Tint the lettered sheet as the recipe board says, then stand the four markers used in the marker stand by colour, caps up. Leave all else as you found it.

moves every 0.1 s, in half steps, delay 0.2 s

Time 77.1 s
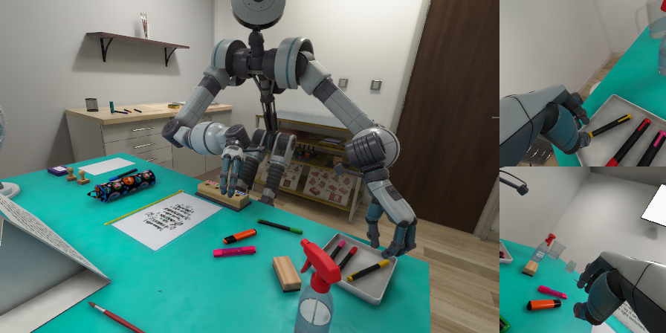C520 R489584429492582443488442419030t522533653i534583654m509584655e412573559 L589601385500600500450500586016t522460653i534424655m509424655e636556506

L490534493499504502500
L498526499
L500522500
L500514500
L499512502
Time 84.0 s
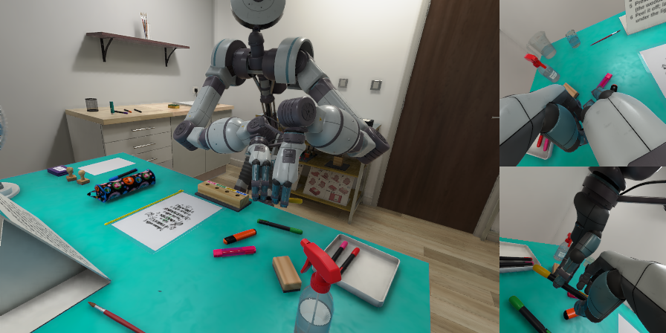C520 R513584424498592461486461409021t522538653i534579655m509579654e431571544 L528584422505594534514466593008t521456653i533428655m509428654e621557490

Rt500504500i500495500m500495500
Rt500499500i500495500m500495500
Rt500502499i500499499m500499499
Rt500507498i499499499m499499499
Rt500510497i499499499
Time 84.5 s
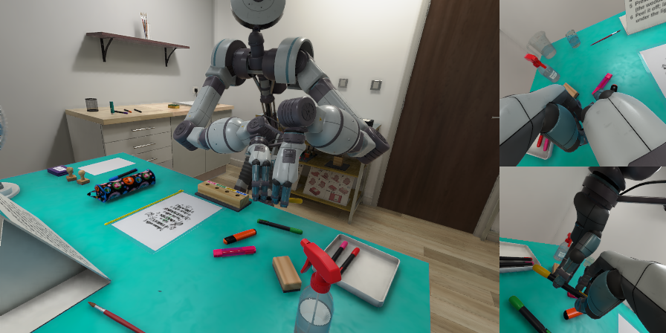C520 R513584424498592461486461409012t522540654i534572655m509572655e431571544 L528584422505594534514466593008t521457653i533429655m509428654e620557490

Ri499497499m500498499
hold
Rt501508498i499495499m500496498 Lt501493498i500503499m500502499
Rt501513496i499493498m499493497 Lt500498500i500501500m500501500
Rt501516495i499492497 Lt500501500i500499500m500499500
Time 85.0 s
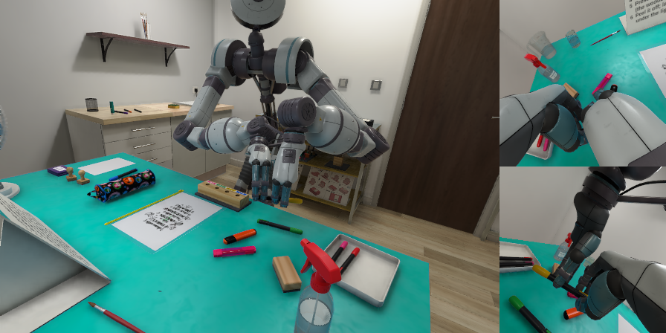C520 R513584425498592461486461409010t522543653i533573655m509573654e431571544 L528584422505594534514466593008t521457653i533428655m509428654e620557490

Rm499493497
Rt502516495 Lt500501500i500499500m500499500
Lt500501500i500499500m500499500
Lt500503500i500497500m500497500
Lt500505500i500494500m500494500
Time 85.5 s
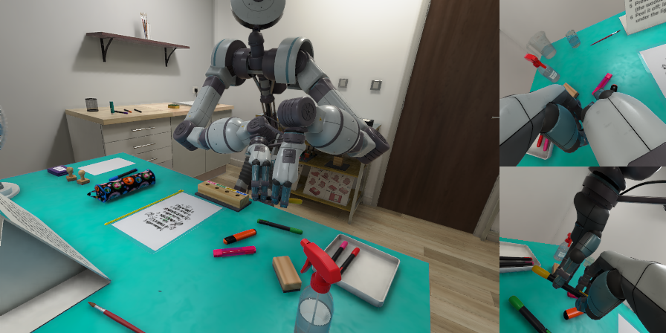C520 R513584424498592461486461409009t521543653i534572654m509572654e431571544 L528584422505594534514466593012t521458653i534427655m509426654e620557490

Lm500495500
hold
Lt501501500
hold
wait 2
L500502500
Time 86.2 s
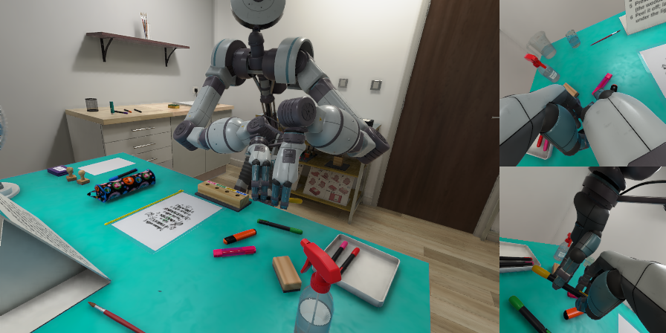C520 R513584424498592461486461409009t521543653i534572654m508572654e431571544 L528584422505594534514466593022t521463653i534421655m509421654e621557490

L499506502
L500508503
hold
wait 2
L500502500501500498500t500496500i500505500m500503500
Lt500494500i500506500m500505500
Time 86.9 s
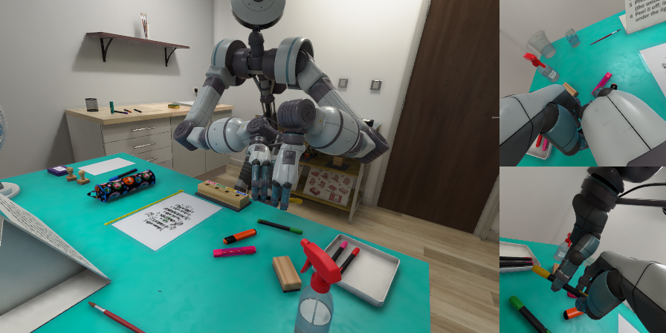C520 R513584424498592461486461409009t521543653i534572654m508572654e431571544 L528585423505594534514466593022t521463653i534421655m509421654e621557490

L500500500500500497500i500506500
Lt500495500i500507500m500505500
Lt500500499i500504500m500505500
Li500501499m500505500
Lt500495499i499504499m500500499
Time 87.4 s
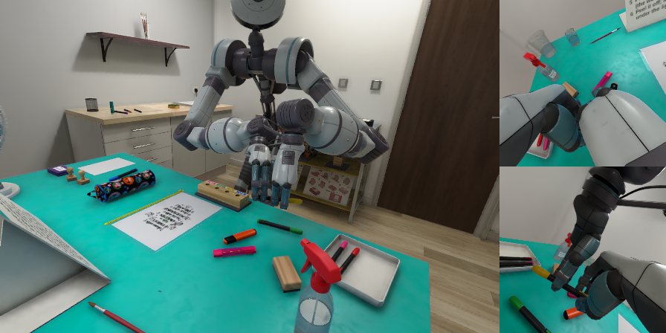C520 R513584425498592461486461409009t521543653i534572654m508572654e431571544 L528585423506594534513466593011t521459654i534428656m509427655e620557490

Lt501490498i499505498m500500499
Rt502518494i498491497m500491496 Lt501486497i499507498m500501498
Rt503523492i498489496m500489495 Lt502480494i498511496m500507497
Rt503524491i498488496 Lt503474491i497515495m499511495
Rm499489495 Lt503474490
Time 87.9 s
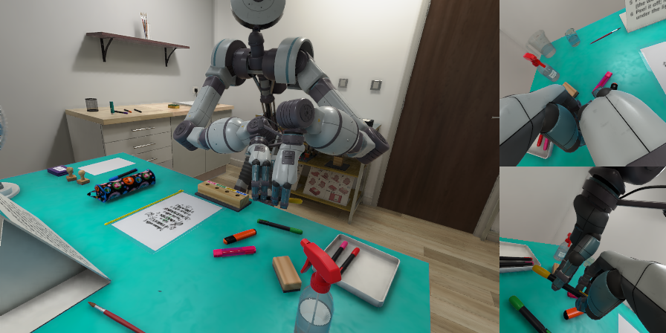C520 R513584425498592461486461409009t521543653i533572654m509572654e431571544 L528585423506594534513466593009t522457653i534428655m509427654e620557490

R499500502 Li497515494m499511495
R494500501
R489500501
R483500502
R480502503e482498507
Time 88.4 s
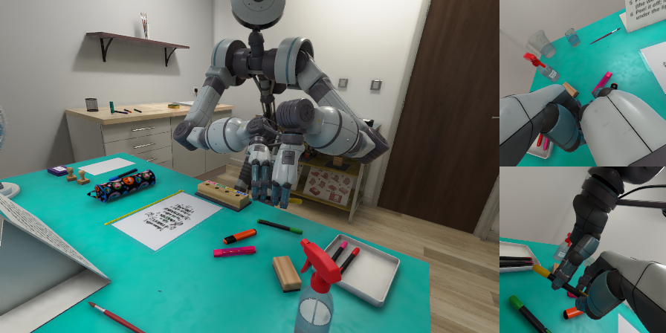C520 R513584425499592461486461409008t522544653i534573654m509572654e430571544 L528585423506594534513466593008t522456653i534429655m509428654e620557490

R476502502500502500500e481496505
R475500503
R476500505
R473500502
R470500503 L500500500
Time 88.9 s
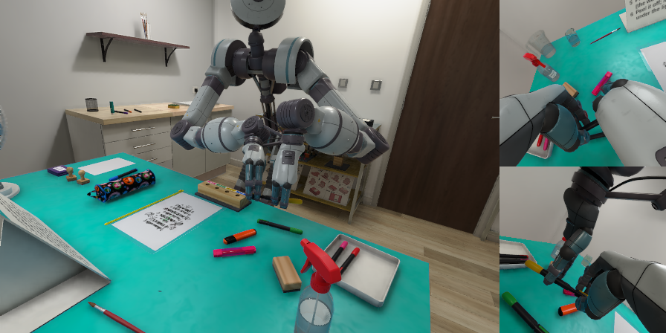C520 R507584426499592461485461409008t522544653i534573654m509572654e426571546 L528585423506594534513466593008t521456653i534429655m509428654e620557490

R469500504
R476500505
R486500502
hold
R497502500
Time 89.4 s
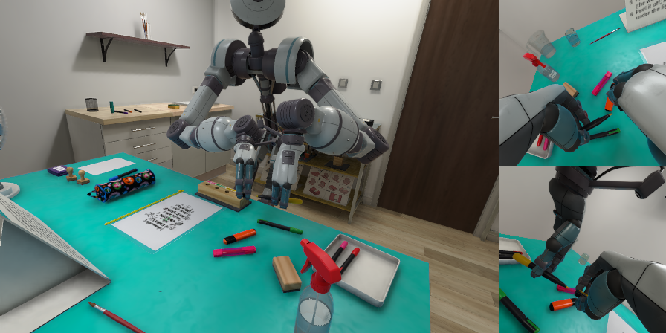C520 R501584426499592461485461409008t522544653i534573654m509572654e421571549 L528585423506594534513466593008t521456653i534429655m509428654e620557490

hold
hold
R485494506500502500500t501522492e488496503 Lt503476491i497514495
R469490514500506500500t501519494i498489496m499491496e476496512 Lt503478492i497513495m499509496
R442482523497510500500t501518494i498490496e463498525 Lt502480493
R422476533496514502500t501517495i498491497m499492497e455500536 Lt502481494i498512496m499508497
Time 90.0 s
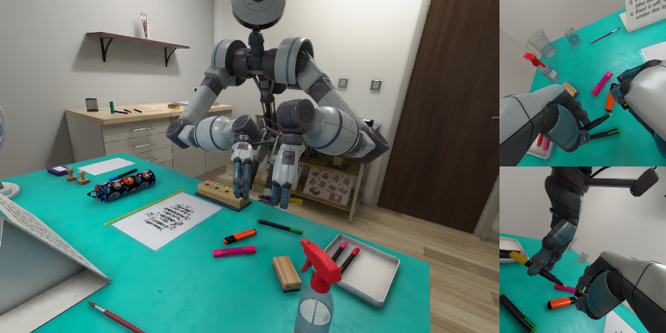C520 R497583428498592461484461409009t522543653i534572654m509572654e419570550 L528585422506594534513466593008t521456653i534429655m509428654e620557490

R407472540498516503500t501516495i499492497e448498541 Lt502482494
R406470541498518503500m499493497e448496541 Lt502483494i498511496m499507497
R407470540496518505500i499493498e450496542 Lt502483495
R407472540496518505500t501515496e452494544
R404476540499518504500e452492546 Li499510497
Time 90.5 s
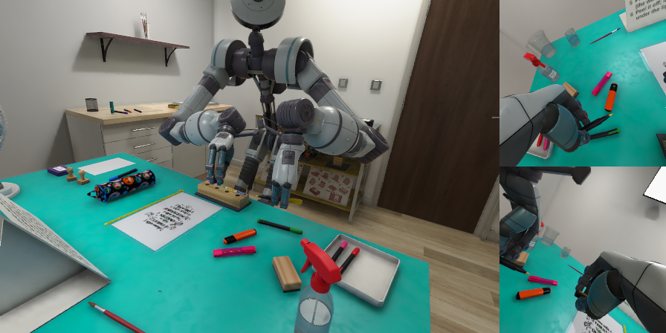C520 R474576438490590458472457414009t521543653i534572654m509572654e406570561 L528585423506594534513466593008t521457653i534429655m509427654e620557490

R404480540499518504500e452492549 L497500500
R404488540496518505500e454494553 L484502505498502496500
R403494542496518505500e455496556 L464504510493506492500
R401496540498518503500e456494557 L429504517487512487500
R401496540498518503500e458490558 L402506523482518481500
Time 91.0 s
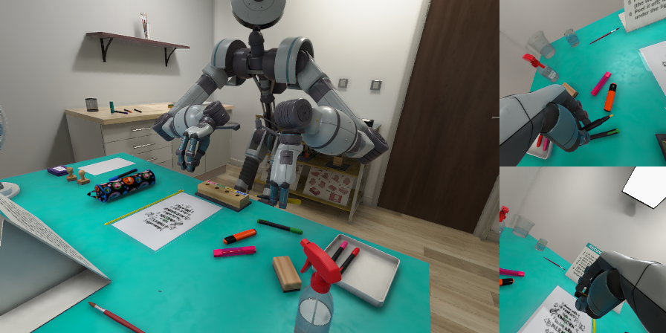C520 R449572449481589458461454421009t521543653i534572655m509572654e393568575 L525585423509594532514467594008t521457653i535429655m509427654e618558488

R401498540496518505500e461488561 L385508528479520479500t503484495m500507497
R401498540496518505500e461488561 L383510531477520477500
R403498542498518503500e464486560 L383510531477522477500
R403496542498518503500e465484559 L384510530479522479500
R403496542496518505500e468482559 L384510530479522479500
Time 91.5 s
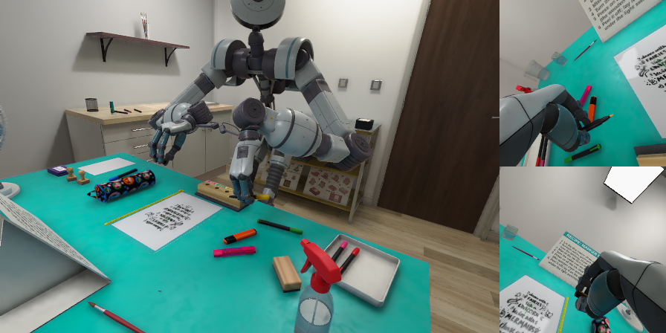C520 R422571459472587459450450429009t521543653i534572655m509572654e383565591 L498588430530595510526482595008t521457653i535429655m509427654e595563478

R401498540496518505500e468480559 L384512530480520477500
R402498539498518503500e471478558 L384510530477520477500
R402496539498518503500e472478557 L386512531479520479500
R404498540496518505500e475478556 L386514531479522479500
R403498542496518505500e476476555 L390514529479522479500
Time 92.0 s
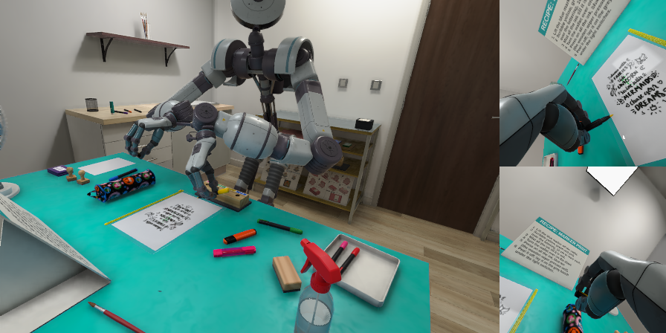C520 R396570470463585462441447440009t521543653i534572655m509572654e375559606 L468590437549586484541494591008t521457653i535429655m509427654e565565472

R404496540498516503500e477474553 L403518524481518483500
R409496536498516503500e479476547 L424526520485514486500
R431498531498514503500e486482535 L457538513493508492500
R455498519498510503500 L485544503497504498500
R481498508 L499542494
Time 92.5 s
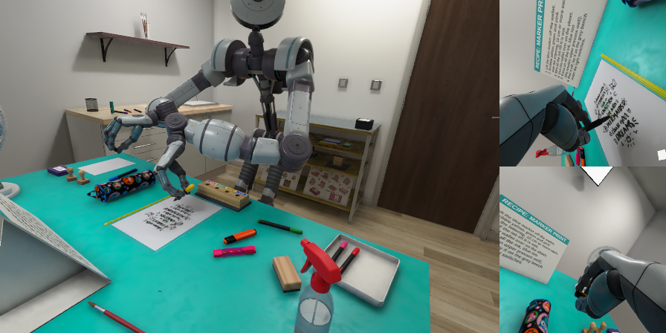C520 R372569481455582465434443450009t521543653i534572655m509572654e369553619 L446595442557574465553499585008t521457653i535429655m509427654e543565472

L497532490
L490516480
L485508471t504483495
L482502461e486486489
R498500499 L480502457
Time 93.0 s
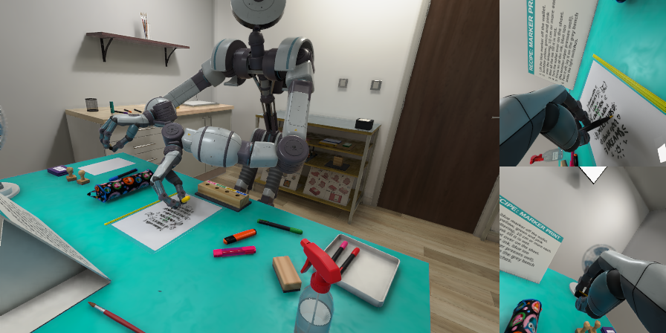C520 R370569482454582466434442452009t521543653i534572655m509572654e369553621 L444602438557574464553500585008t520457653i535430655m509426655e542566474

L480500457
L480502460
L482500464
L486500472
L499500494t506483495i498508497m499509496
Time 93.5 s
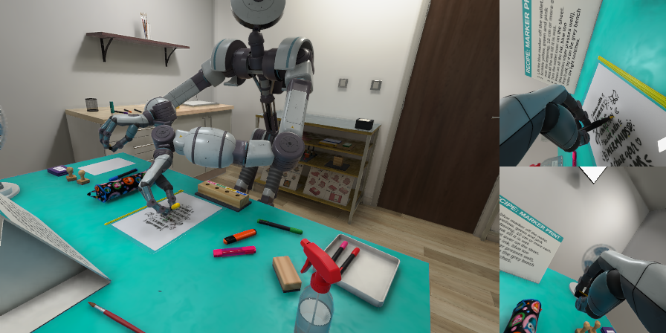C520 R370569482453582466434442452009t521543653i534572655m509572654e369553621 L439602428557574465553500585008t520457653i535431655m509426655e537563472

L513502515
L524502531e527508501
L528502536e530508500
L528500539i497510496m499506497e528508503
L528502536
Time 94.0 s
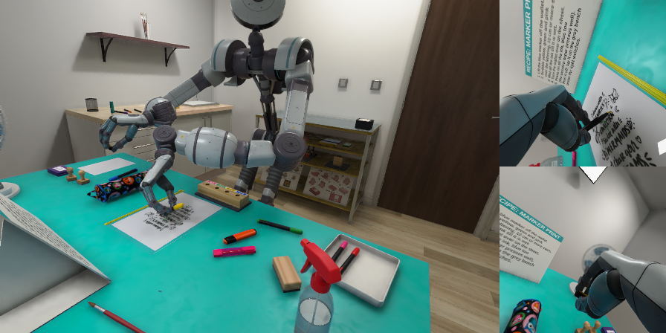C520 R370569482453582466434442452009t521543653i534572655m509572654e369553621 L443602432556574464553500585008t523457654i535429655m509429654e541564472

L524502534
L518502526
L506500505
L495500484
L486500466
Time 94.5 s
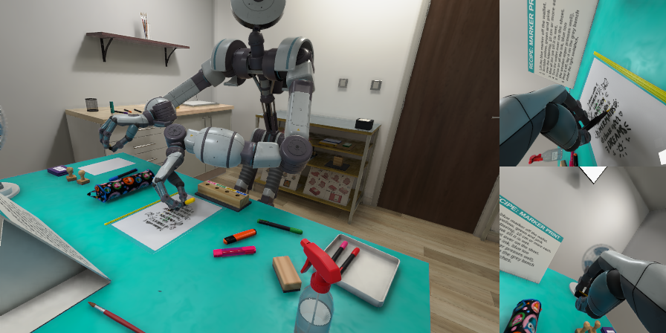C520 R370569482453582466434442452009t521543653i534572655m509572654e369553621 L447602438556574464553500585008t523457654i534428655m508429654e546566473

L480502460t502484495m500505498
L477500457
L479500459e481484488
L481500463
L486500469
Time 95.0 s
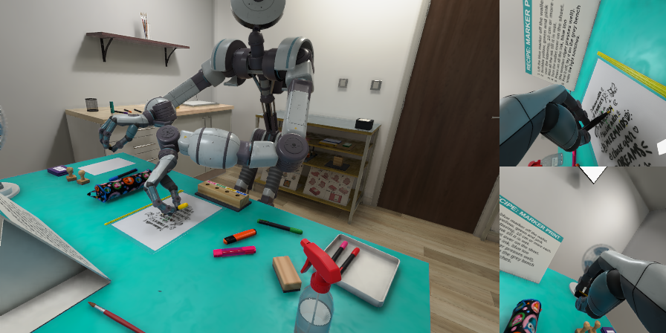C520 R370569482453582466434442452009t521543653i534572655m509572654e369553621 L442603428557574465553500585008t522457654i534429655m509428654e540563472

L499500489
L510500510
Rt502514495m500494497 L522500527
L526500535
L528502539
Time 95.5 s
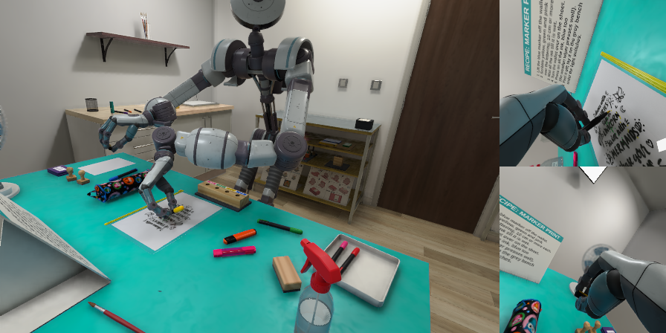C520 R370569482453582466434442452009t521543653i534572655m509572654e369553621 L443603427557574464553500585008t522457654i534429655m509428654e541563471

L526502538
L526500535e524506501
L524494534
L517482523
L511466506
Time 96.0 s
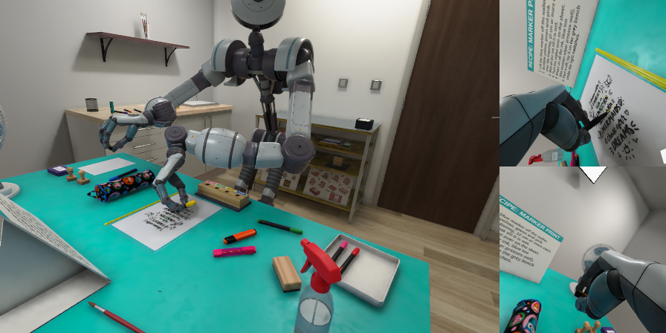C520 R370569482454582466434442452009t522543653i534572655m509572654e369553621 L450602437556574464553500585008t522457654i534429655m509428654e548566472

L507448478
L507436458
L507440455e502466474
L504458468t501484495e503474480
L503478482
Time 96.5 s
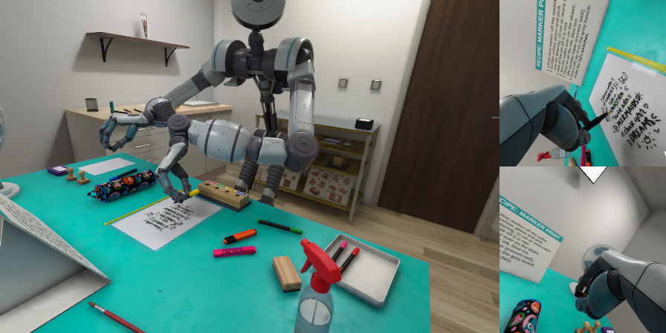C520 R370569482453582466434442452009t522543653i534572655m509572654e369553621 L452589431557574464553500585008t522457654i534429655m509428654e550560468

hold
hold
hold
R511500496501498498500 L508500499503498502500
R524502491501496498500 L522500497505496506500
R547502481501492498500 L548498494510492510500
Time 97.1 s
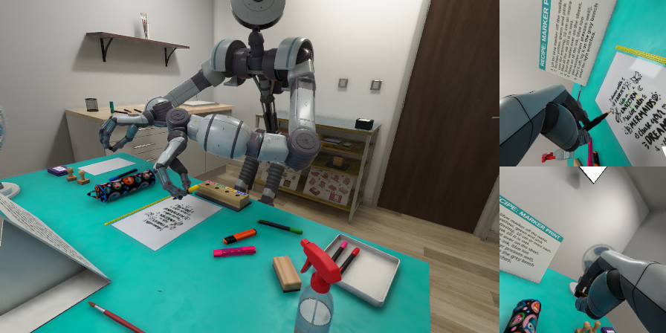C520 R370569481454582466434443451009t522543653i534572655m509572654e369553620 L453587429557575465553500585008t522457654i534429655m509428654e550559467

R569502472503488500500e511516466 L569496492515488514500
R589500462504484498500e516518452 L588494490517482518500
R599502460504482495500e521522446 L600496488520480520500
R604504456504482495500e527526442 L605496487523478523500
R604504456504482495500e528526441 L608496487523478523500
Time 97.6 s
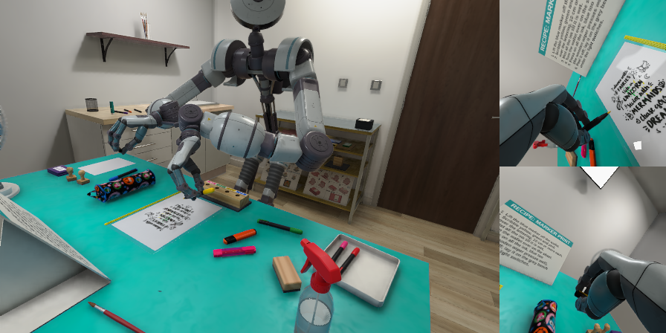C520 R387569475459583463438445444009t522543653i534572655m509572654e373558610 L469586428550584479544496590008t522457654i534429655m509428654e568561469

R604502456504482495500e530524437 L607494486521478521500
R603506458505480496500e532522439 L608498487521478521500
R603504458502480497500e535520438 L608496487523480523500
R603502458502482497500e536518437 L608496487523480523500
R604504456504482495500e539516436 L607498489523478523500
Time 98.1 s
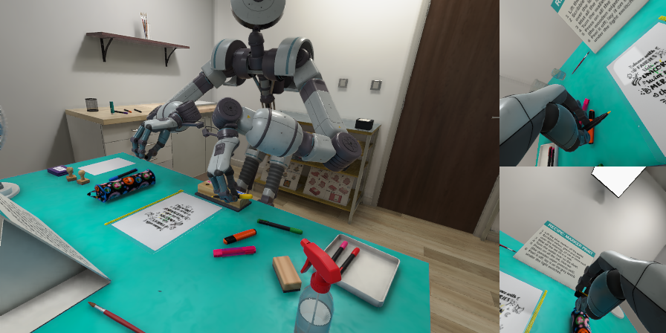C520 R417571462469586460448449431009t522543653i534572655m509572654e381564594 L499586425531595509527482595008t522457654i534429655m509428654e596560476

R604502456504480495500e539514436 L607498489521478521500
R603502458504480495500e540512438 L596498490519482517500
R603504458504482495500e543512437 L580498491516486515500
R601504457502482497500e546510437 L555498494511488511500
R601508457502480497500e546508440 L534500496507492508500
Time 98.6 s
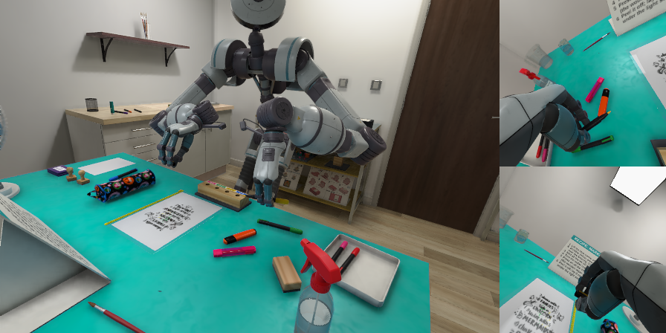C520 R442571451478588459458453422009t522543653i534572655m509572654e392568577 L522585423512595529516469594008t522457654i534429655m509428654e619555486

R601514457504480495500e548506444 L514500498
R598518457504482495500e550506448
R600524458504482495500e552508452 L501500498
R600528458504482495500e552508454
R600530458502482497500e551504456
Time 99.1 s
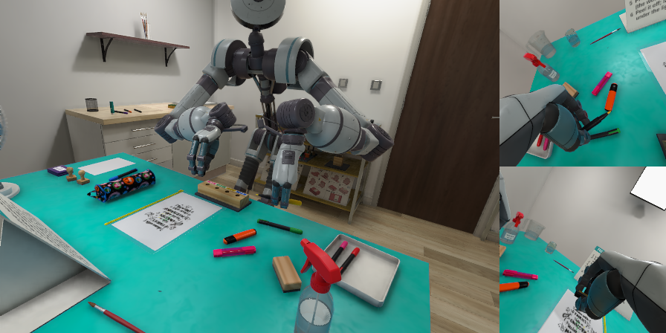C520 R469575440487590459470457415009t522543653i534572655m509572654e405570562 L528585423506594533513466593008t522457654i534429655m509428654e623554488

R599530460501482496500e552504459
R588528464502484494500e548502464 L499500502502500501500
R574524469502486497500e541500469
R551516476501490498500e529500479
R531512486500492497500e517502488
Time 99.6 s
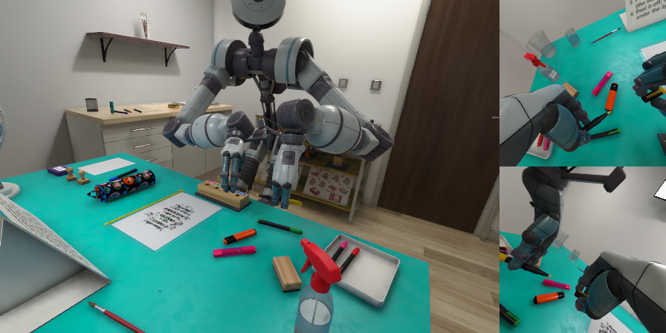C520 R494582429496592461482461410009t522543653i534572655m509572654e418570550 L528585423506594534513466593008t522457654i534429655m509428654e623554488

R514506495500496497500e505502496 L500500500
hold
hold
Rt502514496i498492497
hold
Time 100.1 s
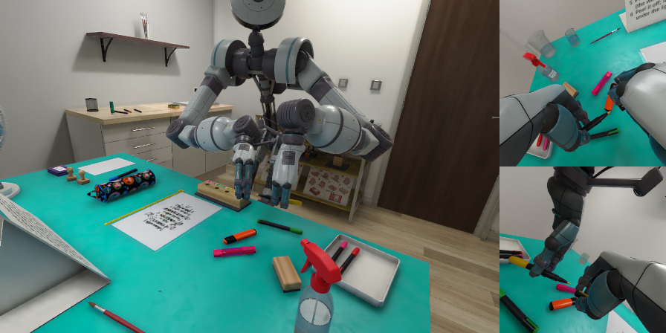C520 R501584427499592461485461409009t522543653i534572655m509572654e421570549 L528585423506594534513466593008t522457654i534429655m509428654e623554488

hold
L498500499499502492500
L496500499498504486500
R503500500 L494500501498506483500
R507500498 L494500501498506483500
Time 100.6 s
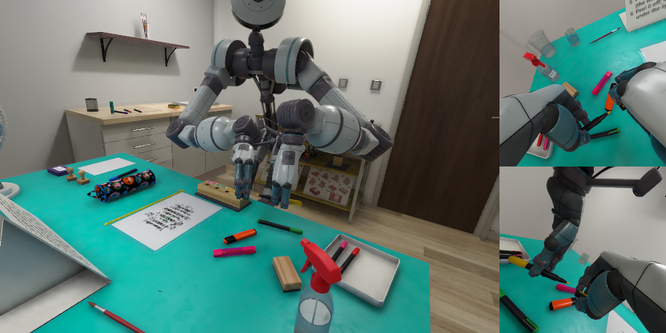C520 R501584427499592461485461409009t522543653i533572654m509572654e421570549 L528585422511594533513466593008t522457654i534429655m509428654e621553486

R514500498 L498500499499504489500
R520498497
R522498497 L502500501
R522498497 Lt501483495m500505498
R522500497
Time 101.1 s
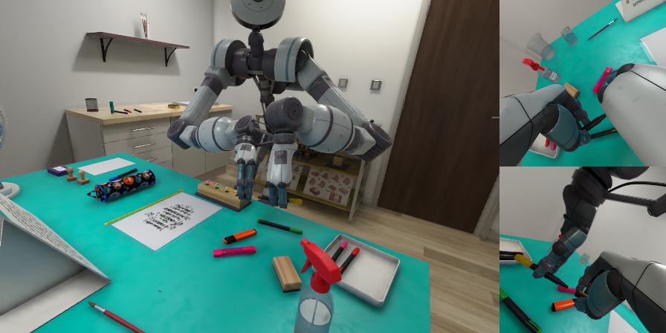C520 R504584426499592461485461409009t522543653i533572654m509572654e424571547 L528585422519593532513466593008t522457654i534429655m509428654e619552484

R520500497
R521500496
R522500497e514496488
R522500497
R520498497
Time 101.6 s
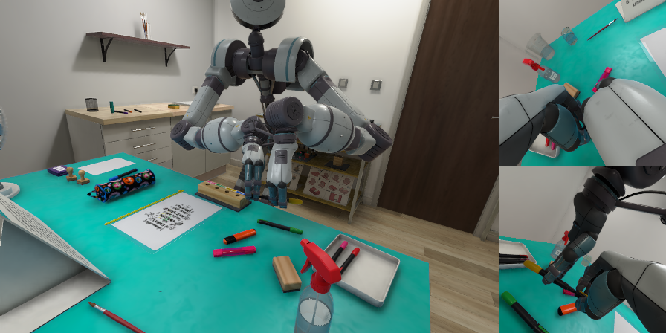C520 R509584425499592461485461409009t522543653i533572654m509572654e428571545 L528585422519593532513466593008t521457654i534429655m509428654e619552484

R517500498
R513500500
R506500499
hold
hold
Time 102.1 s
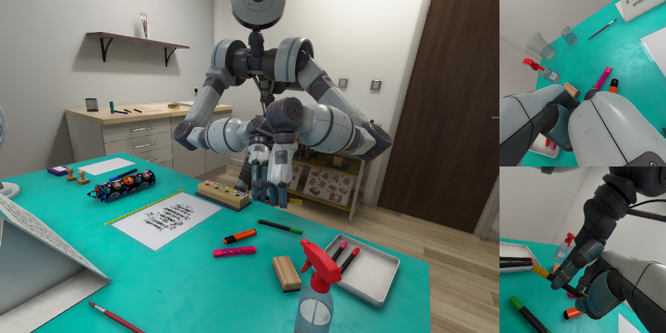C520 R513584425499592461485461409009t521543653i533572654m509572654e431571544 L528585422519593532513466593008t521457654i534429655m509428654e619552484

hold
Rt501507498i500496499m500497499
Rt501500500i500499500m500499500
Rt500499500i500501500m500501500
hold
Rt500500499i500501500m500502500
Rt500499500i500502500
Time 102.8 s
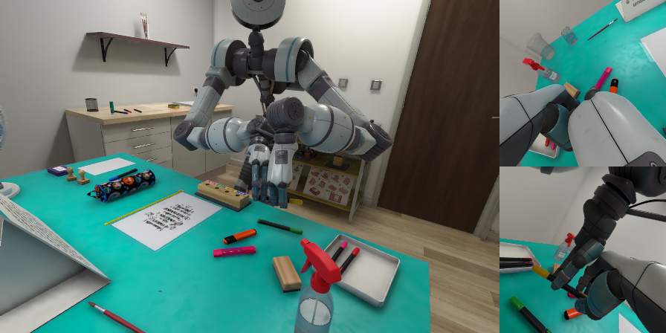C520 R513584425499592461485461409013t521540653i533573654m509573654e431571544 L528585422519593532513466593008t521457654i534429655m509428654e619552484

Rt500495500i500505500m500505500
Rt500492500i500510500m500508500
Ri500511500m500508500
Ri501509499
Rt500499500i501506499
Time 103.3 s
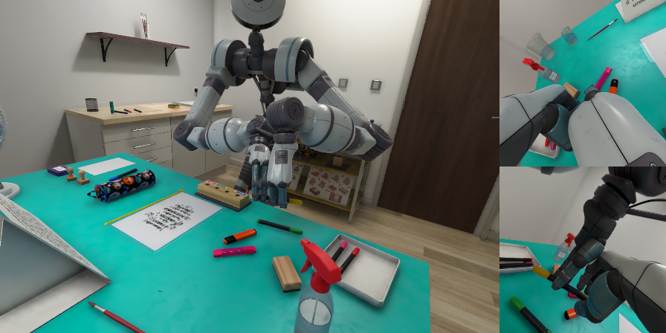C520 R514584425499592461485461409028t521534653i533583654m509581654e431571544 L528585422519593532513466593008t521457654i534429655m509428654e619552484

Ri501503500
hold
Ri500499501 Li499509497
Ri500498500
Ri500497500
R494500501i500497500
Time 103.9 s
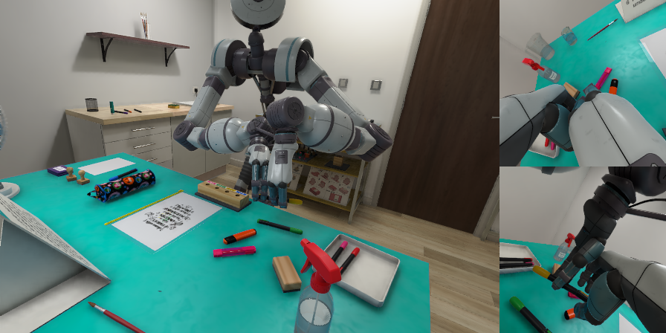C520 R514584425499592460485461409033t521532653i534587654m509583654e431571544 L528585422519593532513465593008t521456654i534429655m509427654e619552484

R483500502
R466500504i500498500
R448500508e459496517
R444502507e455494519
R452502506e464494518
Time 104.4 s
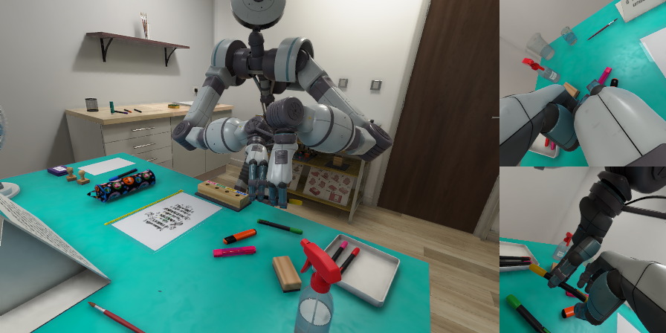C520 R509584425499592461485461409031t521532653i534584654m509583654e426571546 L528585422519593532513466593008t521456654i535429655m509427654e619552484

R472500504
hold
hold
Lt503484495m499507497
hold
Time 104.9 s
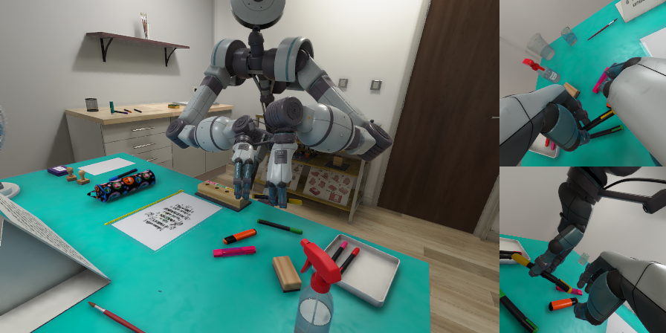C520 R501584427499592461485461409030t521532653i534583654m509583654e421570549 L528585423519593532513466593008t521456654i535429655m509427654e619552484

R493500502 L500502500
R485500503499500502500 L501506498499504502500
R468500506496500502500 L500514497494508505500
R448500508493500502500 L499522494490514510500
R426500514489500504500e444500543 L499532494487518513500
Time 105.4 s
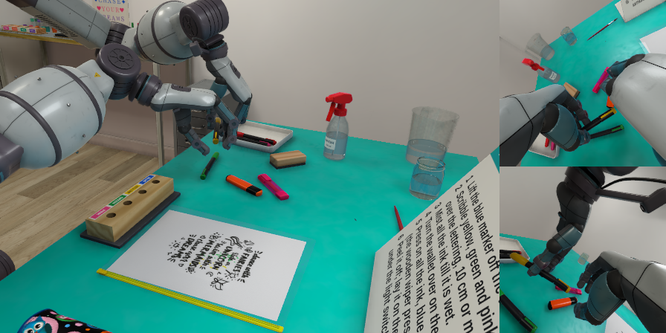C525 R486583453539592507592460505030t521532653i534583654m509583654e382569349 L485584483466593512406466495008t522457654i535429655m508427654e404551560

R503500408498500486500e462496422 L507538502487522482500
R504500400498502486500e455494417 L507544502486526480500
R504500397498502486500e450494419 L508546503485528479500
R502500404498500486500e450494427 L508546503485526479500
R504502415498500488500e452494438 L508546503486524478500
